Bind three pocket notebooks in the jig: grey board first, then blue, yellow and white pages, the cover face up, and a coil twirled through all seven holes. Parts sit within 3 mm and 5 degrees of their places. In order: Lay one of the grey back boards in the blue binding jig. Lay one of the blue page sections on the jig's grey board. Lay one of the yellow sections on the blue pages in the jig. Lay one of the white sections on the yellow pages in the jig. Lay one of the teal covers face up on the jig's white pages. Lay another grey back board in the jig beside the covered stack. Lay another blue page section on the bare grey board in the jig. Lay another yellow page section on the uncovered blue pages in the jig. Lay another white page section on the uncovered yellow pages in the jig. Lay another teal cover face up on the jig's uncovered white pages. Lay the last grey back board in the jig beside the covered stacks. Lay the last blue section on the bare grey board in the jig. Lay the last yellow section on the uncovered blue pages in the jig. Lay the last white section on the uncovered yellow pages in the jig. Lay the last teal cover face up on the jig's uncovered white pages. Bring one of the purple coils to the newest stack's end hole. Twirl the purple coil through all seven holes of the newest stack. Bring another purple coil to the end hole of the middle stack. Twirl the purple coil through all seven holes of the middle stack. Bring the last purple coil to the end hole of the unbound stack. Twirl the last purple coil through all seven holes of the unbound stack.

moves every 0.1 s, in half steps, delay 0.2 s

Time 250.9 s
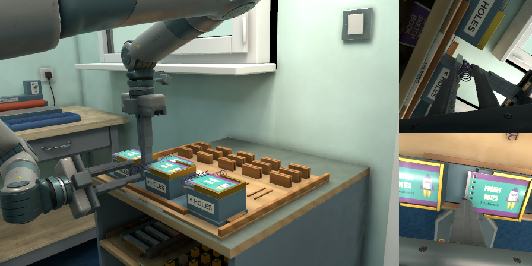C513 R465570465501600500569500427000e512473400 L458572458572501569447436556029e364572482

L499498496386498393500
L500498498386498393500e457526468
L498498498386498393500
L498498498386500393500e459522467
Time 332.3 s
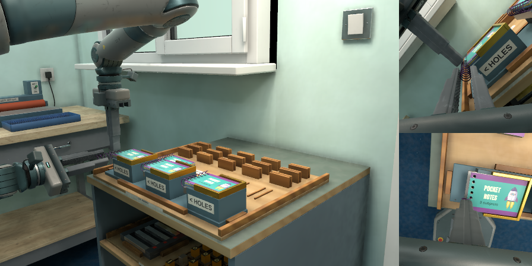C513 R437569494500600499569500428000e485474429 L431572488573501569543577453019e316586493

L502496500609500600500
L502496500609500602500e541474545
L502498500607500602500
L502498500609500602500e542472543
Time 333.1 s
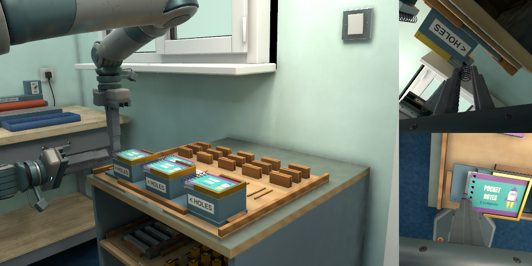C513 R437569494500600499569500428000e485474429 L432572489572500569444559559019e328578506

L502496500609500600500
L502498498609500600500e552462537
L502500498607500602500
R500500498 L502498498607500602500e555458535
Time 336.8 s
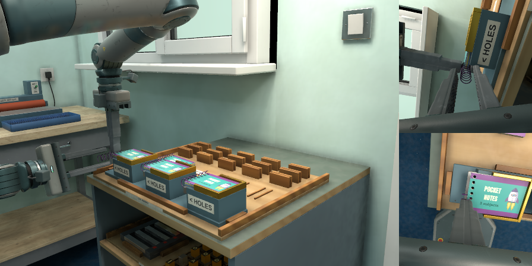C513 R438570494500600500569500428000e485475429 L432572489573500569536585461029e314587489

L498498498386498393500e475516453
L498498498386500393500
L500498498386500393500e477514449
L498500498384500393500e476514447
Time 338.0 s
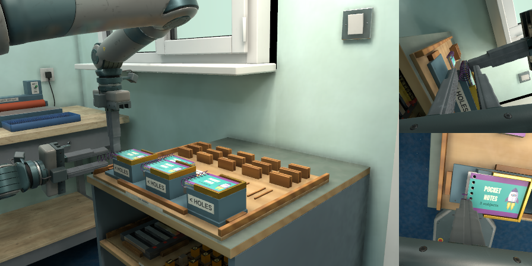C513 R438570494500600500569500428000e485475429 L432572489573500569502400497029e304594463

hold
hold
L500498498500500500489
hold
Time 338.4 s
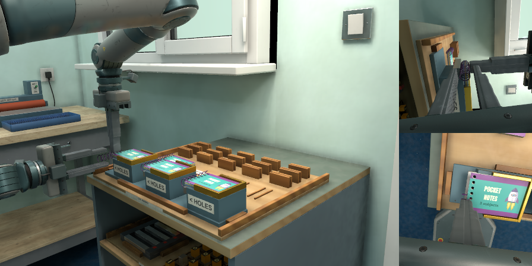C513 R438570494500600500569500428000e485475429 L432572489573500569495400505029e303594462

hold
hold
L500498498505500503500
R499496496 L500498498518500516500
R500492498 L500498498537498533500
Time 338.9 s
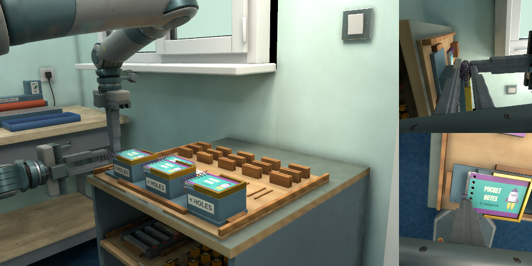C513 R438570494500600500569500428000e485475429 L432572488573500569495400505020e303594462

R498490498 L500498498565498558500e515496534
L500500498585498577500
L500500498599498591500e520490556
L500500500605498599500
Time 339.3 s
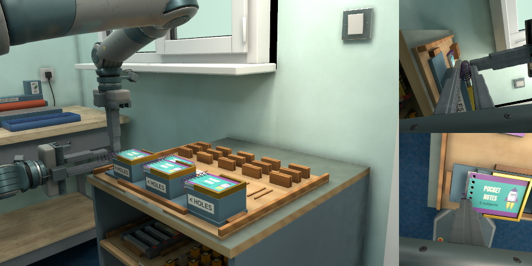C513 R438569494500600499569500428000e485474429 L432572488572500569515403483020e305593466

L500500500607500600500e522488559
L502500500607500600500
L502498500609500600500e523486561
L500498500609500602500
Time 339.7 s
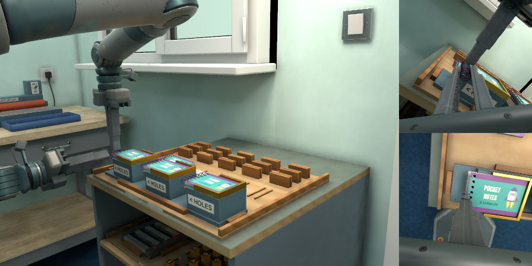C513 R437569494500600499569500428000e485474429 L432572489572499569558447438020e308592475

L500498500609500602500e524482557
L500498500609500602500
L500498500609500600500e528480557
L500498500609500600500
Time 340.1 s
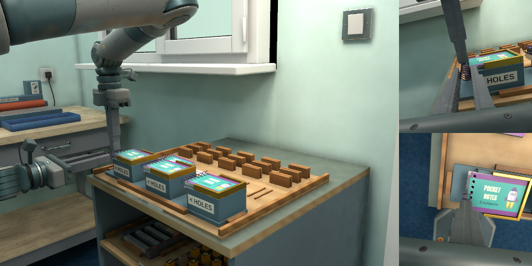C513 R437569494500600499569500428000e485474429 L432572489573499569566526430020e311589484

L500498500609500600500e530478554
L500498500607500600500
L502498500607500600500e535478550
L502498500609500602500
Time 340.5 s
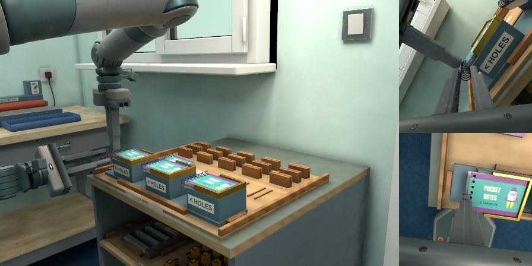C513 R437569494500600499569500428000e485474429 L432572489573499568533588466020e315586492

L502498500609500602500e539476547
L502498500609500602500
L500496500609500600500e543474545
L500498500609500600500
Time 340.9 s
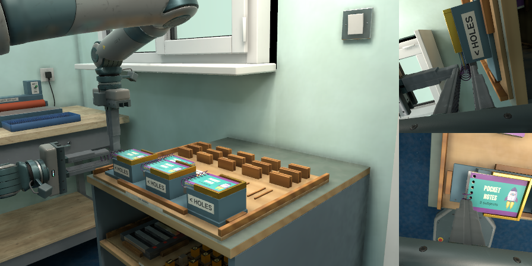C513 R437569494500600499569500428000e485474429 L433572489573500568478595523020e320583499

L502498500609500600500e546472542
L502498500609500602500
L504498497609500602500e550468540
L502498498607500602500
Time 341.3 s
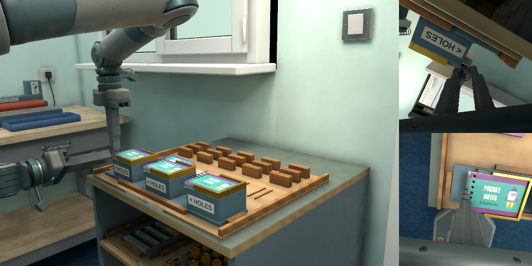C513 R437569494500600499569500428000e485474429 L433572490573501568438542566020e327579505

L502498498607500600500e552466537
L502498500607500600500
R500500498 L502500500609500602500e556462537
R500502498 L502500500605500599500
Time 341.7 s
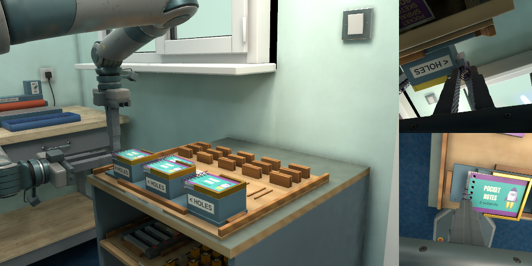C513 R437569494500600499569500428000e485474429 L433572490572501569436462567020e335574511

R500506498 L502498500586500581500
R499508496 L500498498563500560500
L500498498537500535500
hold
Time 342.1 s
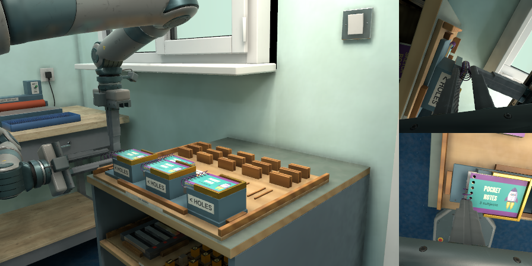C513 R438569494500600499569500428000e485475429 L434572490572500570470410531020e342569515

hold
R498502498
hold
hold
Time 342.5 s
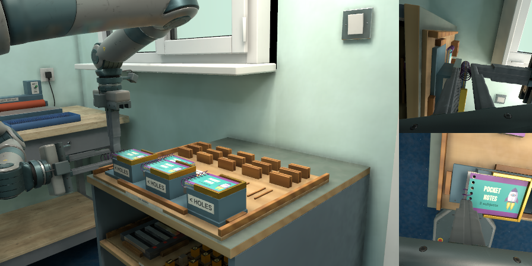C513 R438570494500600500569500428000e485475429 L434572490572500570481404520020e343568516

L500498498500500500509
hold
hold
hold
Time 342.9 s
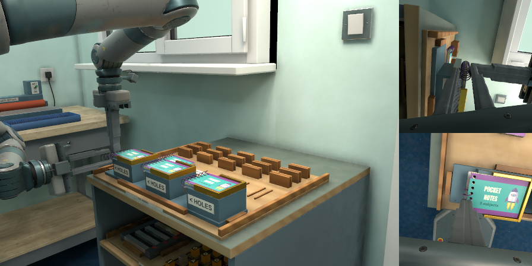C513 R437570494500600500569500428000e485475429 L434572490572500570481404520029e343568516

L500498498481500482500e494504499
L498498498449500451500
L498498498416500419500e459528479
L498498498397500401500
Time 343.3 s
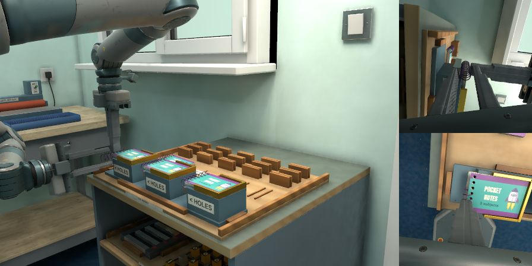C513 R437570494500600500569500428000e485475429 L434572490572501570477406524029e342569515

L497498496390500394500e449536467
L497498496388500392500
L497498496388498392500e452534462
L497498496386498393500
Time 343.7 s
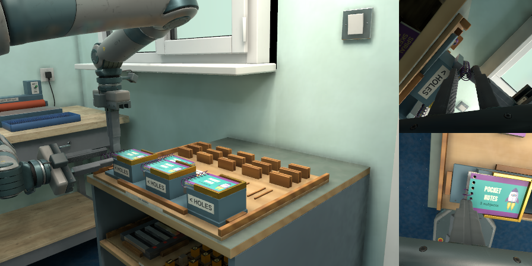C513 R437570494500600500569500428000e485475429 L434572490572501569438455564029e334575510

L497498496388498390500e456530462
L497498496388500390500
L497498496388500390500e460526461
L497498496386500391500
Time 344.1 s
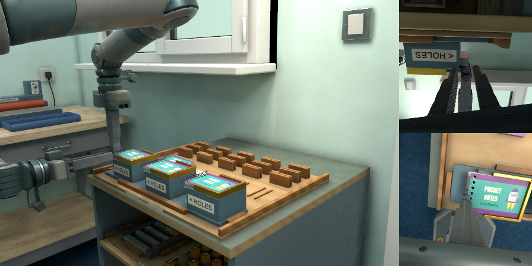C513 R437570494500600500569500428000e485475429 L433572489572501570436539566029e327580503

L497500496386500393500e464524459
L497500496386500393500
L498498498386500393500e466522458
L497498496386500393500
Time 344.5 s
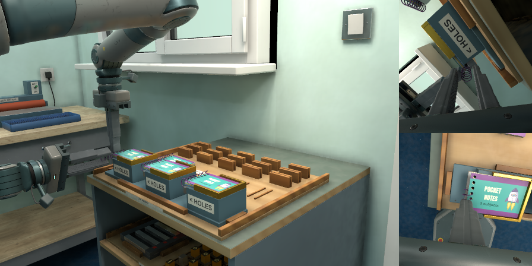C513 R437570494500600500569500428000e485475429 L433572489572500569479595521029e320584496

L497498496386498393500e470520456
L497498496386498393500
L498498498386498393500e471516454
L497500496386500393500
